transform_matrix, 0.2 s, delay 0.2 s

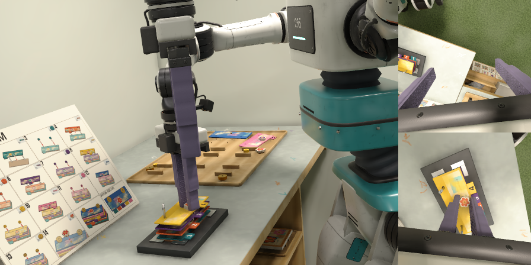R 431 81 68, 0 0 -100, -53 85 0, 21. L 426 397 290, 0 0 -100, 0 100 0, 128. Base. Camera 447 1102 462, -5 -97 -23, -99 8 -11
right matrix: -0.850 -0.527 0.002 0.431 -0.527 0.850 0.001 0.081 -0.002 -0.001 -1.000 0.068; gripper: 0.021
left matrix: -1.000 -0.001 0.001 0.426 -0.001 1.000 0.001 0.397 -0.001 0.001 -1.000 0.290; gripper: 0.128
base: 0.000 0.000 0.000

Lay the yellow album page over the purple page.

right matrix: -0.850 -0.527 0.002 0.431 -0.527 0.850 0.002 0.081 -0.002 0.001 -1.000 0.071; gripper: 0.032
left matrix: -1.000 -0.001 0.000 0.426 -0.001 1.000 0.000 0.397 0.000 0.000 -1.000 0.290
